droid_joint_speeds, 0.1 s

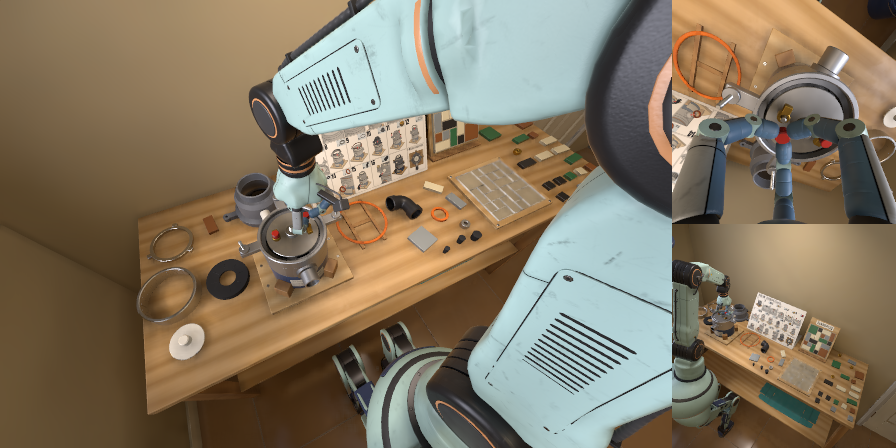R joints -17 -2 116 -3 55 -69, 348 108 194, 0 1 -100, 4 100 1, 12, tips 0 -15 132, 11 6 132, -12 7 132. Torso joints 180. Base. Camera 42 180 637, 50 -23 -83, -42 -91 0

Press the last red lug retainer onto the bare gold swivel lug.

[-0.02, 0.06, 0.08, -0.01, -0.14, 0.03, 1.00, 0.000, 0.000, 0.000, 0.000, 0.000, 0.000, 0.000, 0.000, 0.000, 0.000, 0.000, 0.000, 0.00]
